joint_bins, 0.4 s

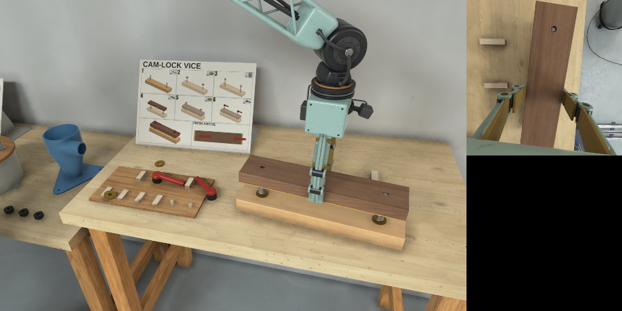R joints -23 65 59 0 57 -150, 969 403 939, -1 0 -100, -12 -99 0, 89. Torso joints 242. Camera 975 -330 1490, -25 80 -55, 96 27 -4

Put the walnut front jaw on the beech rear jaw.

128 129 128 128 128 128 115 128
